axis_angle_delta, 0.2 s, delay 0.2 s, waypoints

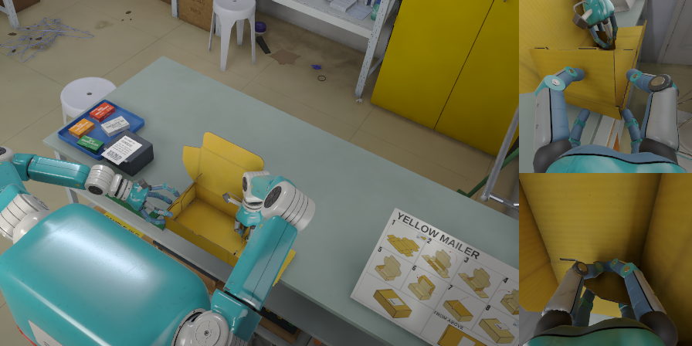R 473 -85 825, -14 -1 -99, 71 -69 -10, 1, tips 0 -6 122, 7 0 123, 0 8 122, -7 0 122. L 382 139 886, 42 -80 -42, -66 -59 46, 78, tips 0 46 123, 46 0 123, 0 -46 123, -47 0 123. Base. Camera -315 -502 2072, 61 31 -73, 53 -84 9

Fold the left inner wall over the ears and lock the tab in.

right position: -0.1 -0.2 -1.8; rotation: 0.04 0.99 0.14 2.0; gripper: 0.0; thumb: 0.1 2.7 -2.2; index: -3.9 0.0 -4.1; middle: 0.0 -3.6 -3.6; ring: 3.7 0.0 -3.8
left position: 0.0 -1.4 -0.6; rotation: 0.86 -0.45 -0.24 15.8; gripper: 7.8; thumb: 0.0 0.0 0.0; index: -0.1 0.0 -0.1; middle: 0.0 0.0 0.0; ring: 0.0 0.0 0.0
base: 0.0 0.0 0.0
